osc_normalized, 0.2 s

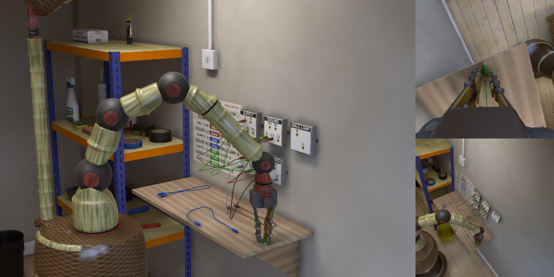R 400 -480 20, -2 -3 -100, -75 66 -1, 18. Base. Camera -1266 -1382 854, 80 55 -24, 57 -82 0

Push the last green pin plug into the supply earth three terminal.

[-0.002, 0.003, 0.003, 0.000, 0.000, 0.000, 0.72, 0.000, 0.000, 0.000]
